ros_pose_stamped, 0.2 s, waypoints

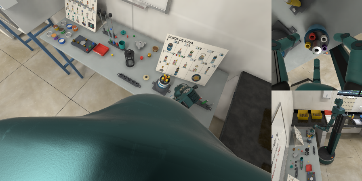R 424 -192 914, 0 0 -100, -100 -8 0, 93, tips 0 -55 152, 47 27 152, -48 28 152. Base. Head 15 67. Camera 87 15 1688, 38 10 -92, 25 -97 0
pose: {position: {x: 0.4245, y: -0.1924, z: 0.9142}, orientation: {x: -0.736, y: 0.677, z: -0.001, w: 0.001}}
gripper: {position: 0.0934}
thumb: {thumb_x: 0.0000, thumb_y: -0.0549, thumb_z: 0.1524}
index: {index_x: 0.0474, index_y: 0.0274, index_z: 0.1523}
middle: {middle_x: -0.0480, middle_y: 0.0277, middle_z: 0.1524}
base: {forward: 0.0000, left: 0.0000, turn_left: 0.000}
head: {pan: 0.254, tilt: 1.163}

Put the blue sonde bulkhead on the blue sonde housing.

pose: {position: {x: 0.4245, y: -0.1925, z: 0.9071}, orientation: {x: -0.736, y: 0.676, z: 0.000, w: 0.000}}
gripper: {position: 0.0939}
index: {index_x: 0.0479, index_y: 0.0272, index_z: 0.1523}
middle: {middle_x: -0.0485, middle_y: 0.0281, middle_z: 0.1524}
